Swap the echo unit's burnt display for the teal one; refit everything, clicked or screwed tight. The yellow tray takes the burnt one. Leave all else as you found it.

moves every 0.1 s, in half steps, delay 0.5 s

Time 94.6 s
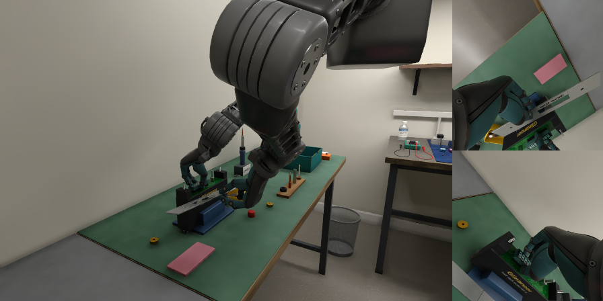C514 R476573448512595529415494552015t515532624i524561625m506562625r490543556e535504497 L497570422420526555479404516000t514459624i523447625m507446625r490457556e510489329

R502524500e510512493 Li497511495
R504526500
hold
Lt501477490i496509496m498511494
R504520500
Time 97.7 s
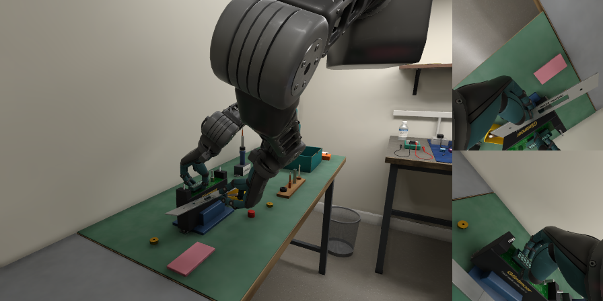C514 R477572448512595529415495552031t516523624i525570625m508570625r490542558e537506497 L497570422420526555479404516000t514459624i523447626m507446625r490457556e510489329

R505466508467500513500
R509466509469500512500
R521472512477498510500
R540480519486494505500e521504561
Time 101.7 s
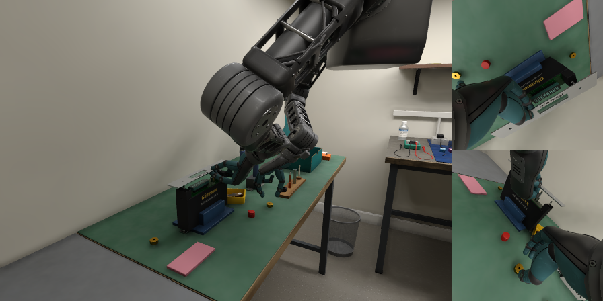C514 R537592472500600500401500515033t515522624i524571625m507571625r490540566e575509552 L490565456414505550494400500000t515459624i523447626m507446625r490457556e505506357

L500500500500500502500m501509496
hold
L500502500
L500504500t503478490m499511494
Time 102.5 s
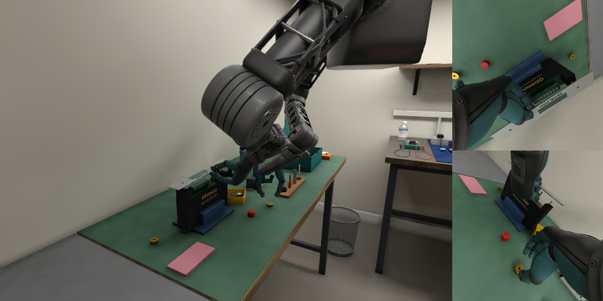C514 R537592472500600500401500515033t515522624i524571625m507571625r490540566e575509552 L490565456413505550495400500000t515459624i523447626m506447625r490457556e505506357

L500506500
L500506502
L500506500
L500508500
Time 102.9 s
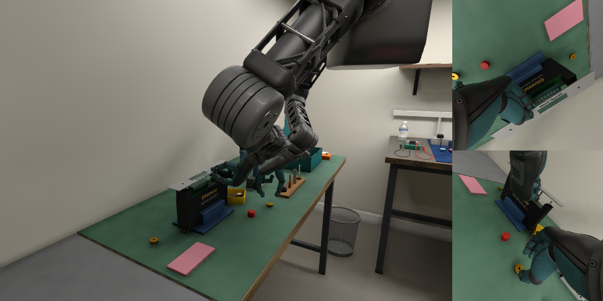C514 R537592472500600500401500515033t515522624i524571625m507571625r490540566e575509552 L490566456413505549495400500000t515459624i523447626m506447625r490457556e505506358

L500508498500500498500
L500506500500500494500
L498504500499500490500
L498502500497500488500
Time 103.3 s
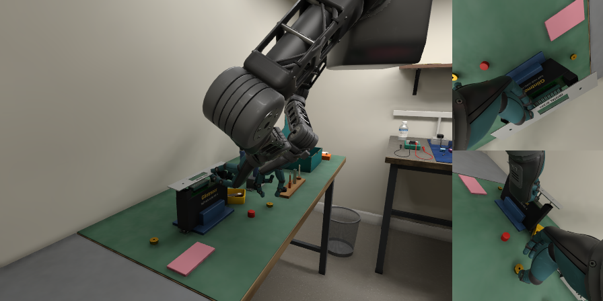C514 R537592472500600500401500515033t515522624i524571625m507571625r490540566e575509552 L490567456413505550495400500000t515459624i523447626m506447625r490457556e506507358

L498500498495500492500
L500500498498500496500
hold
hold
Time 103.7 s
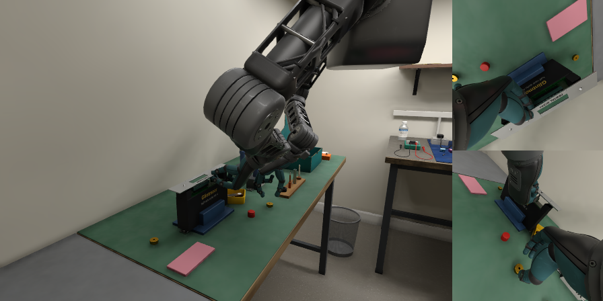C514 R537592472500600500401500515033t515522624i524571625m507571625r490540566e575509552 L490569456413506550493400501000t515459624i523447626m506447625r490457556e506507358

L500500500498502500500t502483493i498510496m499508496
L500500500494506500500t501494498i500503499m500503499
L500500500494508500500t500501500i500499500m500499500
L502500500494506500500t500503500i500497500m500497500
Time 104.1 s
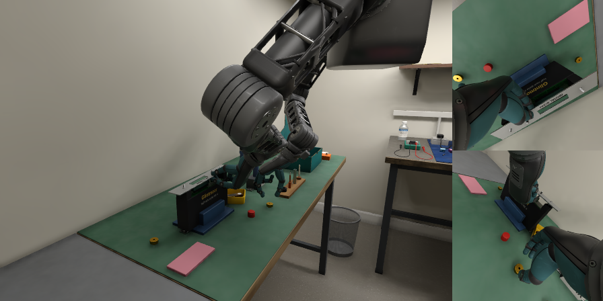C514 R537592472500600500401500515033t515522624i524571625m507571625r490540566e575509552 L490570456414512549487401503000t515459624i523447626m506447625r490457556e505506358

L510500497496504500500t500505500i500495500m500495500
L517500491t500506500i500493499m500494500r500502504
L527500482t500504500i500495499m500496500r500503506
L530498476t500505500i500495500m500495500r500502506
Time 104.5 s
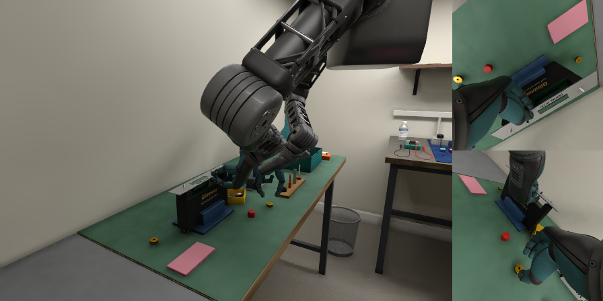C514 R537592472500600500401500515033t515522624i524571625m507571625r490540566e575509552 L490570456415513551487401505000t515460624i523447626m506446625r490457556e505506358

L526496478502492494500t500511500i500490500m500490500r500500505
L515492481501484490500r500500504
L497484484503474482500
L483480485504464476500
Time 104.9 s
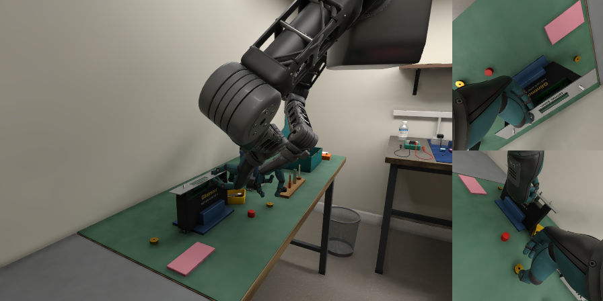C514 R537592472500600500401500515033t515522624i524571625m507571625r490540566e575509552 L492570456417515553488401508009t515465624i523441626m506441625r490458557e504505357

L471474486506456469500r500500501
L467470487505450465500e490492507
L465468485505448463500
L463468485505446463500
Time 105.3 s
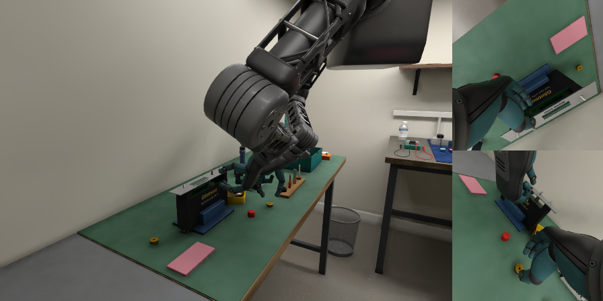C514 R537592472500600500401500515033t515522624i524571625m507571625r490540566e575509552 L497569451414518549484402507029t515475624i523431625m506431625r490460564e507506354

L463470483505446463500
L461470483505446463500
L458470481507448463500
L454470479507448463500
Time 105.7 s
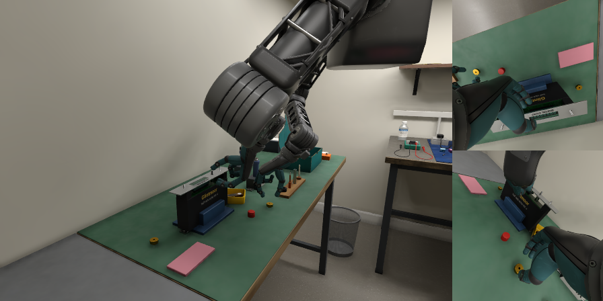C514 R537592472500600500401500515033t515522624i524571625m507571625r490540566e575509552 L492564446409536522462407495033t514477624i523429625m506429625r490460566e506505354

L450472476509446465500
L448474472509446465500
L443478466511448467500
L439480465514450471500
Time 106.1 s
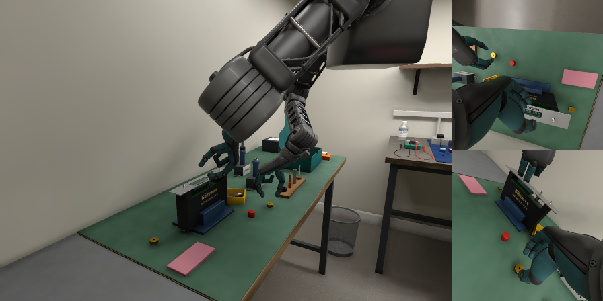C514 R537592472500600500401500515033t515522624i524571625m507571625r490540566e575509552 L484559442420559490445421473033t514477624i523429625m506429625r490460566e504504355

L439486465514456477500
L445490466515462481500
L460496473511474489500
L468498478508482495500
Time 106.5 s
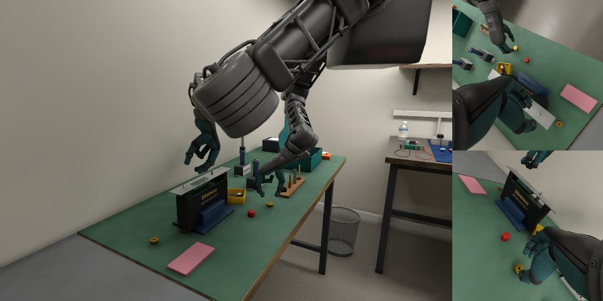C514 R537592472500600500401500515033t515522624i524571625m507571625r490540566e575509552 L475553436447579468442439445033t514477624i523429625m506429625r490460566e503502354

L468504478510482495500
L462512475514478495500
L455534469518470495500
L455558467524460494500
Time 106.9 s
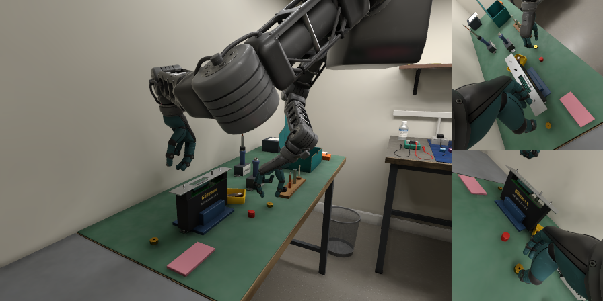C514 R537592472500600500401500515033t515522624i524571625m507571625r490540566e575509552 L464550428475590464455456423033t514477624i523429625m506429625r490460566e503500350

L462582471528456496500
L472600478528456498500
L485608487526458498500
L493608492522462498500
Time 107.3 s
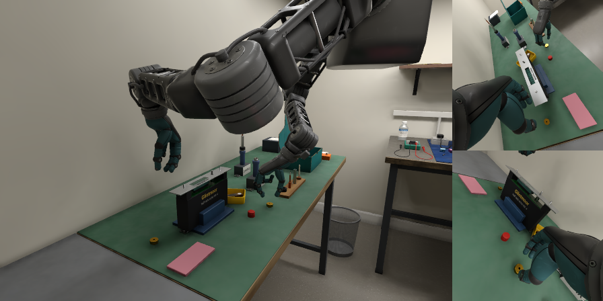C514 R537592472500600500401500515033t515522624i524571625m507571625r490540566e575509552 L457551424485593468465464413033t514477624i523429625m506429625r490460566e504499347

L498594496518468501500
L500576498516476501500
L502552498510484501500
L502532500506490500500
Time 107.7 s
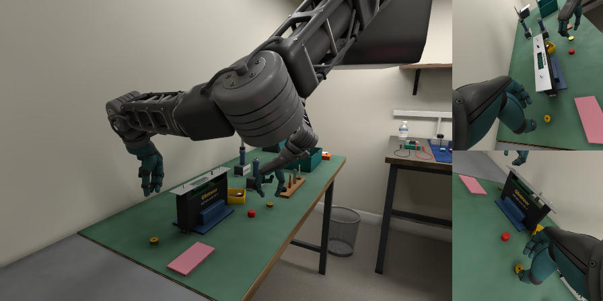C514 R537592472500600500401500515033t515522624i524571625m507571625r490540566e575509552 L449567418496598483493483402033t514477624i523429625m506429625r490460566e511504344

L500514502
L500504502
L500500500
hold
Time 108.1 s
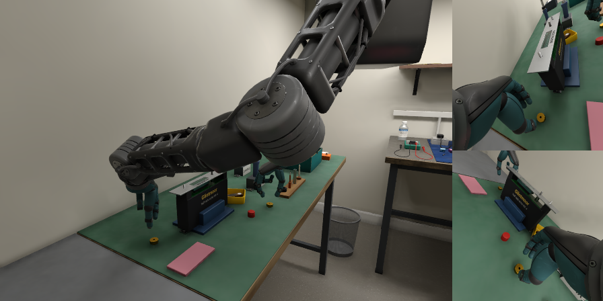C514 R537592472500600500401500515033t515522624i524571625m507571625r490540566e575509552 L448587417500600497516497401033t514477624i523429625m506429625r490460566e518511346

hold
R500506500 L500508502
R500514502 L498514502
R502524504 L498522502
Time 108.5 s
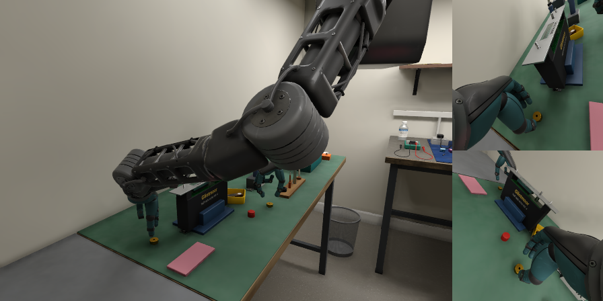C514 R537592472500600500401500515033t515522624i524571625m507571625r490540566e575509552 L448591418500600500521500402033t514477624i523429625m506429625r490460566e520513347

R502528504 L498528502
R502528502 L500530502
R500526500t500504500i500496500m499496500 L500526502t501496500i500504500m500505500
R500522500 L498522500
R500516500i500496500m500496500 L500516500t500496500i500504500m500505500
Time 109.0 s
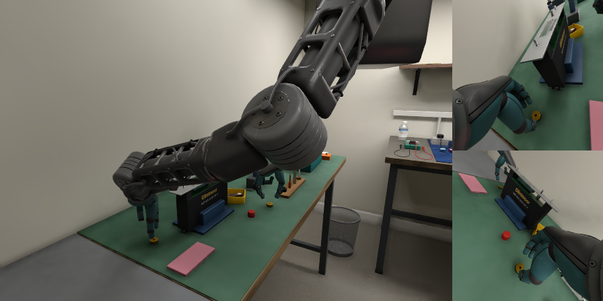C514 R537594473500600500401500515033t515522624i524571625m507571625r490540566e575509551 L448593418500600500521500402033t514477624i523429625m506429625r490460566e520513348

R500508500t500503500i500496500m500496500 L500508500t500497500i500504500m500505500
Rt500503500i500496500m500496500 Lt500497500i500504500m500505500
Rt500503500i500496500m500496500 Lt500497500i500504500m500505500
Rt500503500i500496500m500496500 Lt500496500i500504500m500505500
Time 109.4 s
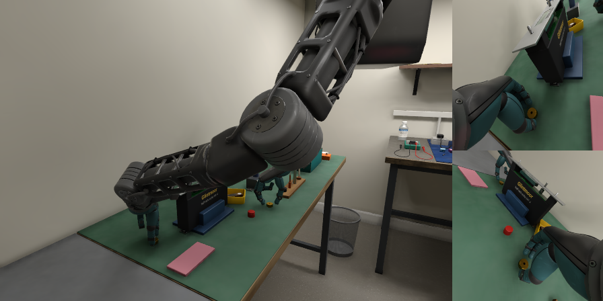C514 R537599473500600500401500515032t515523624i524570625m507570625r490540566e576511550 L448599418500600500521499402031t515477624i523430625m506431625r490460566e519515352

Rt500503500i500496500m500496500 Lt500501500i501500500m500505500
Rt500499500i500496500m500501500 Li500499500m500505500
Rt500501500i499500500m500499500 Lt500496499i500503499m500501499
Rt500508498i499498499m500497499r500500499 Lt501487497i499506499m500503498r500500498
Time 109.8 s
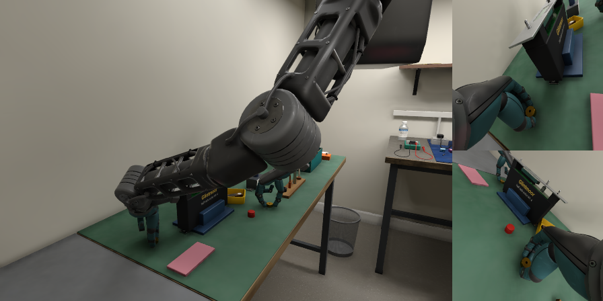C514 R537601473500600500401500515021t515528624i524564625m506564625r490540566e576511549 L447601418500600500521500402019t515472624i523436625m506438625r490460566e519515353

Rt501514497i499496499m500494498r500500497 Lt501482495i499508498m500505497r500500497
Rt501511497m500495498 Lt501487497i499506498m500504498r500500497
Rt501511497i499494498m500494497r500500497 Lt502487497i499508498m500505498r500500497
Rt501511497r500500497e520508500 Lt502487496i498508497m500506497r500500497
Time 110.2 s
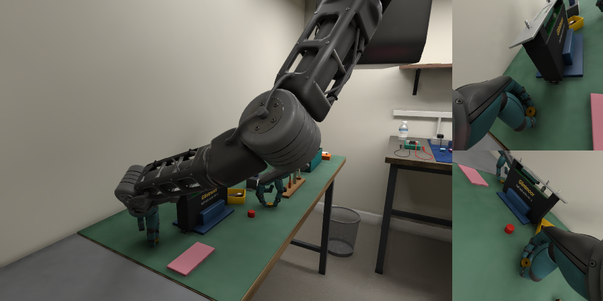C514 R537601473500600500401500515018t515528624i524560625m506562625r490540566e576511549 L447601418500600500521500402018t515473624i524437625m506443626r490460566e519515353

Rt501512497e548516498 Lt502486496r500500497
Rm499494498r500500497e564520495 Lt503485495i498509497m499506497r500500497
Rt501513496i499494498e567518491 Lr500499497
Rr500501497e565518487
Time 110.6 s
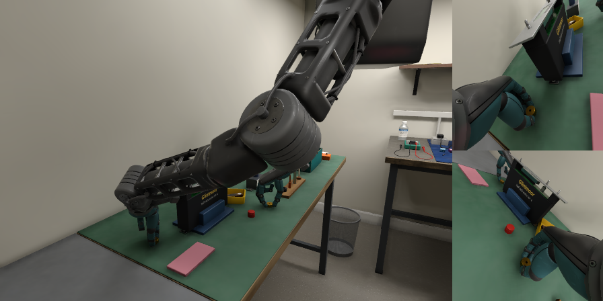C514 R537601473500600500401500515015t515531624i524561626m506562625r490540563e576511549 L447601418500600500521500402014t514469624i524438625m506443625r490460563e519515353

Re563516485 Lr500499498
R500500502500502500500e563516481
Rm500493497r500501498e562514477 Lt502483495i499511497m500506497r500499499
Re562514473
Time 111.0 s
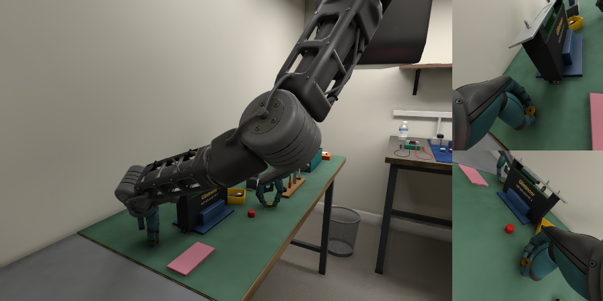C514 R537601473500600500401500515015t515531624i524560625m506561625r490540560e584514548 L447601418500600500521499402013t515469624i524438625m506443625r490460559e519516353

Re562512471 Lr500499499
Re560510467
R502502500e559510463
R502502502e559508459
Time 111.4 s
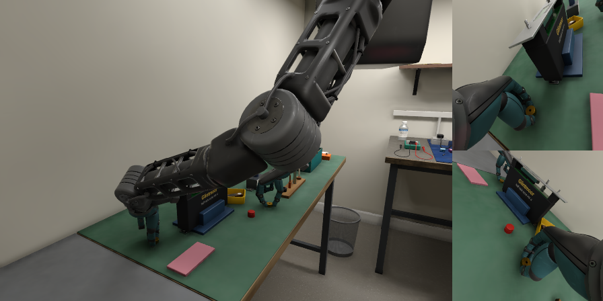C514 R537601473501600500401501516015t515531624i524560625m506561625r490541557e598518545 L447601418500600500521500402013t515469624i524438625m506444625r490458557e519515353

Re557506455
Rt501515495i498493497m500493497r500501500e554504450
R500498502e549502454 L500500500
R500488502e530500476 L500494500
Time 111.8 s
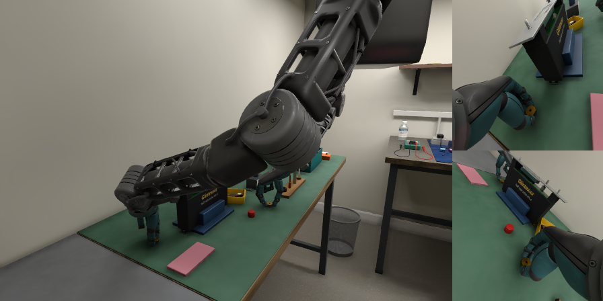C514 R537601473500600500401500516015t515531624i524560625m506561625r490542556e611520539 L447601418500600500521500402013t515468624i525438626m506444624r490457556e519515353

R498476502500498500500 L500486500500498500500
R492466501500488500500 L500478502500496500500
R488460499500476500500 L502470502500494500500
R480454500500462500500 L504462506502490500500
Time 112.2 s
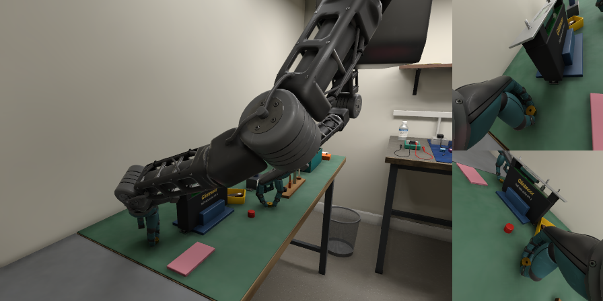C514 R537601473500600500401500515014t515531624i524560625m506561625r490543556e623522530 L447601418500600500521500402013t514468624i525438626m506444624r490457556e519515353

R474452500500450500500 L506452506500484500500e509486463
R468448500500440500500 L507442508500476500500t504483495i497511496m500505498e511484459
R464444501500434500500t500516495i499492498m500492497 L509436509500472500500
R464440501498432500500 L513434511500468500500
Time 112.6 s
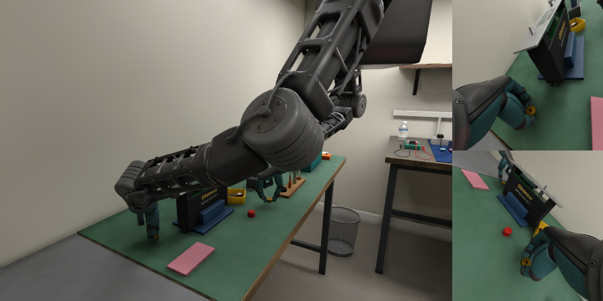C514 R537596473500600500400500509014t515531624i523561625m506561625r490543556e626521529 L448597418500600499523499403013t514468624i525438626m506444624r490457556e520515351

R466442501498432500500 L515430511500466500500
R464444501500432500500 L517430513502466500500
R462448501500432498500 L521434514502464500500
R458452501500432498500 L528440522500462500500
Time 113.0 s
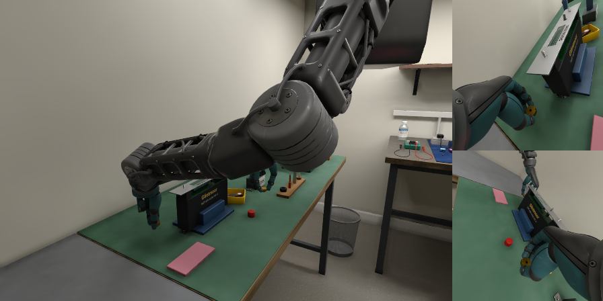C514 R531585473500600501404500472014t515531624i523561625m506561625r490543556e617517542 L449587419500600500536500407013t515469624i524438626m506444625r490457556e522513344

R456456501500432498500 L532446528500462500500
R454462502498432498500 L536454529500462500500
R450466502498432500500 L536464527500464498500
R448472500500432500500 L538478529500468498500
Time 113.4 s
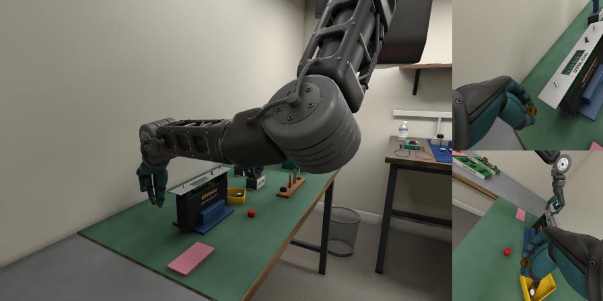C514 R523573473499600501429500429014t515531624i524560625m506561625r490543556e599508557 L453572422500600500557500418013t516469624i524438626m506444625r490457556e526511338

R446476498500432500500 L534488527500474500500
R444482498500432498500 L528494522500482500500
R444486500500436498500 L519496517500488500500
R448492500500444500500 L515500511498490500500t501483495i498512496m499504499
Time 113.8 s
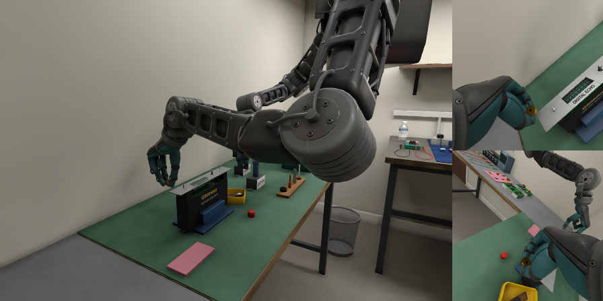C514 R514564474500600500471500404014t514531624i524560625m506561625r490543556e579499562 L460561427500600500578500437013t516469624i524438626m506444625r490457556e532515339

R460496499500456500500 L513502509500494500500
R474500500500472500500 L506500506500498500500
R484500499500484500500
R492500501500492502500 L500500502
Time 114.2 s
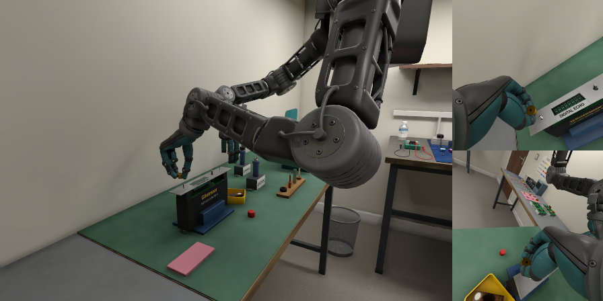C514 R504560474500600501514501401014t514531624i524560625m506561625r490543556e561497556 L466559432500600500587500450013t516469624i524438626m506444625r490457556e538520345

hold
hold
L500500500500498500500
Rt502516495m500491496
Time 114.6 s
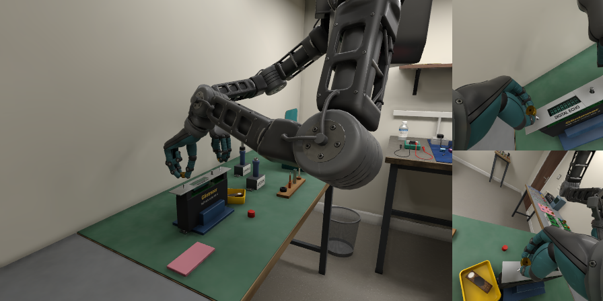C514 R494559474500600500547500412014t514531624i524560625m506561625r490543556e549496547 L468558434500600500589500455013t514468624i524438626m505443625r490457556e539522347

hold
hold
R498502500t502517495i499491497m499490496 L500500498t504483494i498513495m500506497
R498504502 L500506496
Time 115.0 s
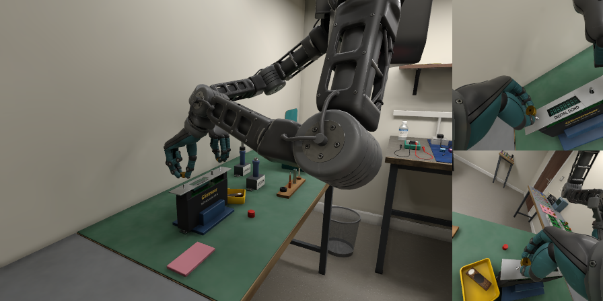C514 R494559474500600500549500413014t514531624i524560625m506561625r490543556e548496546 L468559434500600500589500455013t514468624i524438626m505443625r490457556e539522347

R500506502 L500510496
R500508502t502517494 L500510496
R500510502 L500510496
R500510500 L500510494
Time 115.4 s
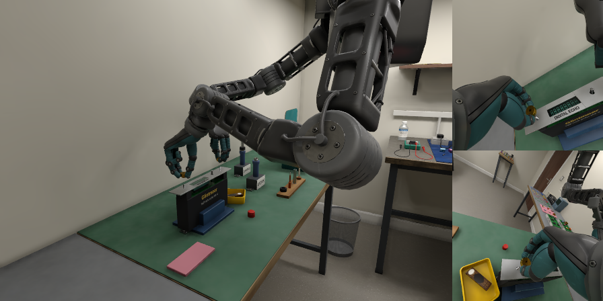C514 R494559474499600500549500413014t515531624i524560625m507561625r490543556e548496546 L468559434500600500590500456013t514468624i524438626m505443625r490457556e540522347

R500510500 L502510496
R500510500 L500510500
R500510500 L500510502
R500508500 L500508500t503482494m500504498
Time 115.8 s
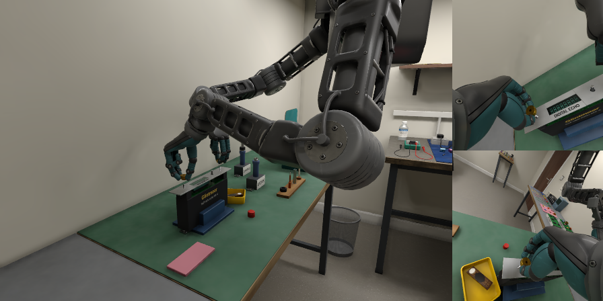C514 R494560474500600500549500413014t515531624i524560625m506561625r490543556e548496545 L468560433500600500590500455013t515468624i524438625m506444625r490457556e540522347

R500506500 L500508500
R500506500 L500506500
R500506500 L500506500
R500506500 L502506500
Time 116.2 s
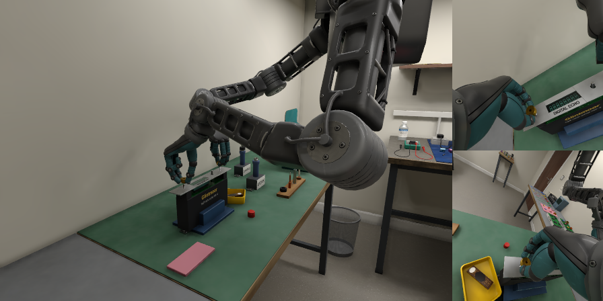C514 R494562474499600500549500413014t516531624i524560625m506561625r490543556e548497545 L468563433500600500590500455013t515468624i524438625m506444625r490457556e541522346

R500506500 L500506500
R500506500 L500506500
R502506500 L502506500
R500508500 L502508500
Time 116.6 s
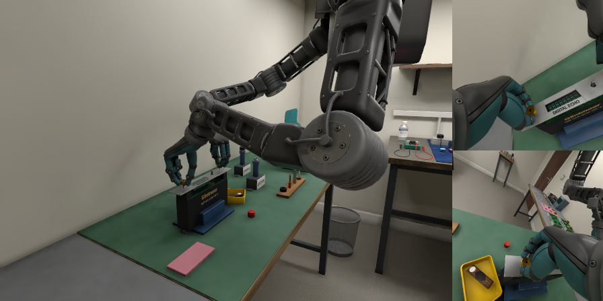C514 R494564474499600500549500413014t516531624i524560625m506561625r490543556e548497544 L468564433500600500590500456013t515468624i524438625m506444625r490457556e541522346

R500508500 L500508500
R500506500 L502508500
hold
hold
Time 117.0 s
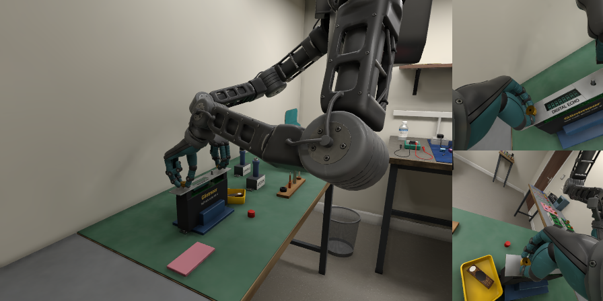C514 R494565474500600500549500413014t516531624i524560625m506561625r490543556e548498544 L468565433500600500590500455013t515468624i524438625m506443625r490457556e541522347

R500504500500522498500 L500504500500524500500
R500504500500548498500t501518494m500491496e530502528 L500504500500550500500t504482494i497514495
R500504500500576500500 L502504500500574498500t504481493
R500504502500594500500 L502504500500590498500
R500504502500598500500 L502504500500594498500
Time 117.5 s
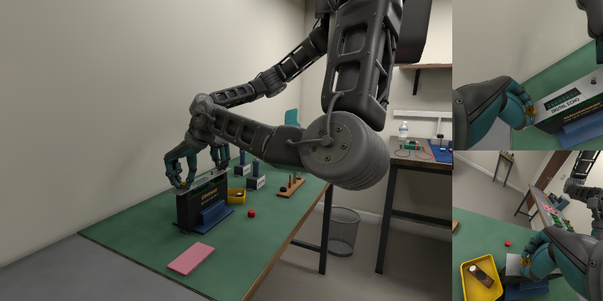C514 R493566474500600500549500413014t516531624i525560625m506560625r490543556e548498543 L468566433500600500590500456012t514468624i524438625m506443625r490457556e542523347

R500504502500592500500 L504504500500590498500
R500504502500588500500 L504504500500592498500e445472510
R500504500500586502500 L504504498500594498500
R500504500500586502500 L506504498500596498500
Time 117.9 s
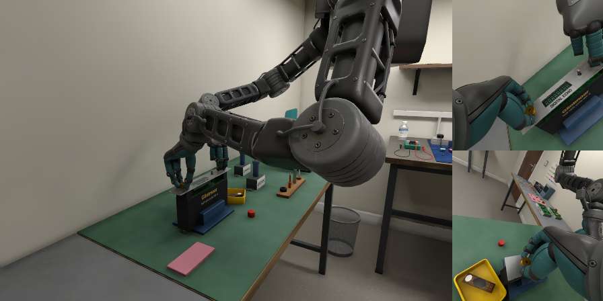C514 R493566474500600500519500402014t516531624i525560625m506560625r490543556e554499549 L468566433500600500571500430013t515468624i523438625m506444625r490457556e535516340

R500504500500590500500 L506504498500598498500
R500502500500596500500 L506504498500600498500
R500502502500604502500 L506504496500602498500
R500502502500606502500 L506504496498602498500
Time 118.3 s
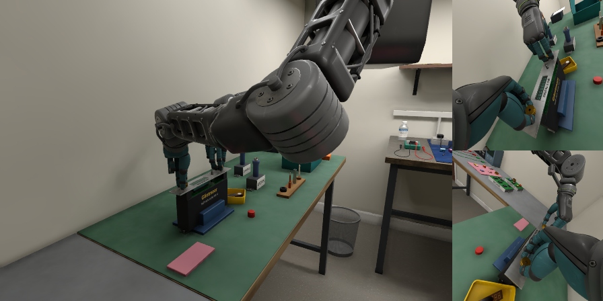C514 R493566474501600500454500411014t516531624i525560625m506560625r490543556e567501555 L468566433499600500513500401013t515467623i523437625m506443625r490457556e520506337

R500502500500608500500 L504502496498602500500
R500502500502608500500e504554393 L504502494498602500500
R500502500502606500500 L504502494498602500500
R500502500502588500500 L502500494496586500500
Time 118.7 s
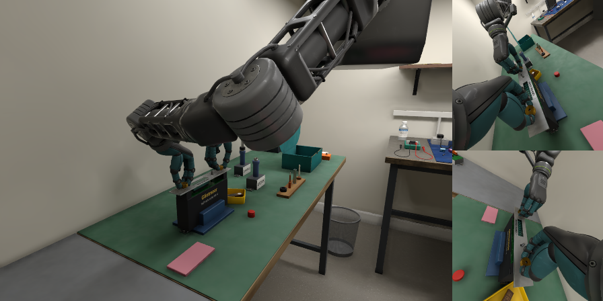C514 R494566474501600500414501449014t516531624i525560625m506560625r490543556e577511550 L468566434499600501453500412013t515467623i523437625m506443625r490457556e509505348

R500502500502568500500t500517495i498493497m499493497 L500500494496564500500t504485495i499513495
R500500500502542500500t500507498i499497499m500497499 L500500494498540500500t502493498i500505498m500502499
R500500500502520500500t500499500i500501500m500501500 L500498494498520500500t500501500i500499500m500499500e489486507
R500502500500490500500t501497500i500503500m500502500 L498500494498490500500t500502500i499497500m500497500e489484489
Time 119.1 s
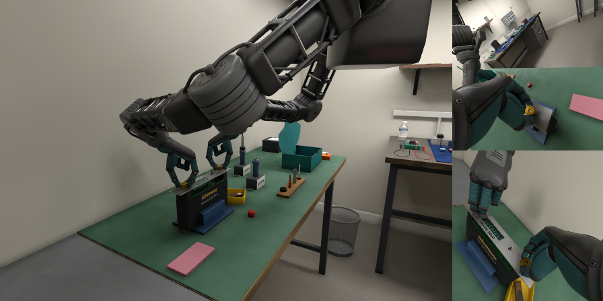C514 R494566474500600499405500531014t516531624i525559625m506560625r490543556e583524530 L468566434500600502403500474013t514468623i523438625m506443625r490457556e499502365

R500502500500460500500t501496500i500505500m500504500e506490550 L498500494498462500500t500503500i499495500m500495500
R500500500500430500500t500493500i500510500m500509500r500498504 L500500496500432500500t501508500i500491500m500487500r500501504
R498498500500410500500t500495500r500499505 L500500498500412500500t502508501i501495501m501486500r500503506
R500500498498398500500t500498500r500499505e505456610 L500500498500402500500t501504500m501492500r500502507
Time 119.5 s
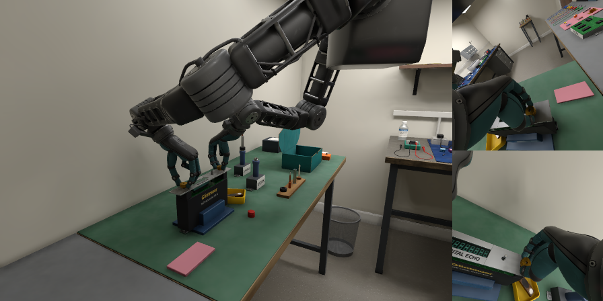C514 R493566474500600500432500573015t515530624i524560625m506561625r490543556e581529514 L469566434500600501403500523013t514469624i523438625m505443625r490457556e495499374

R500500500498396500500r500499505 L500500500500398500500m501499500r500501506
R500500500498396500500r500499505 L498500500500398500500t500499500m500502500
R502500498498394500500r500499504 L498500498500400500500r500500502
R500500500498398500500 L500500498502400502500r500500501
